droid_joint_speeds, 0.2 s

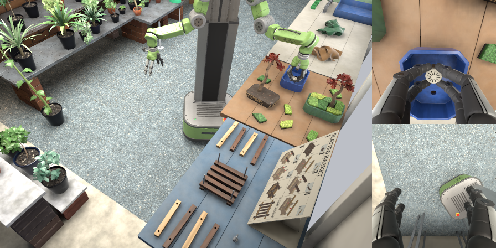R joints 81 -27 26 79 153 92 -78, 120 -439 731, 0 0 -100, -86 51 0, 126, tips 18 -74 147, 18 74 147, -18 74 147, -18 -74 147. L joints 39 -6 30 80 47 -131 69, 381 441 882, 0 0 -100, -50 -87 0, 4, tips 19 9 145, 18 -12 146, -18 -14 145, -18 12 146. Torso joints 816. Base. Camera 1685 -199 1854, -68 0 -73, -3 100 2

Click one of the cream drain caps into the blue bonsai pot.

[0.00, 0.00, 0.00, 0.00, 0.00, 0.00, 0.00, 0.00, 0.000, 0.000, 0.000, 0.000, 0.000, 0.000, 0.000, 0.000, 0.000, 0.000, 0.000, 0.000, -0.01, 0.07, -0.21, -0.09, -0.24, 0.38, -0.23, 1.00, 0.000, 0.000, 0.000, 0.000, 0.000, 0.000, 0.000, 0.000, 0.000, 0.000, 0.000, 0.000, 0.000, 0.000, 0.000, 0.00]
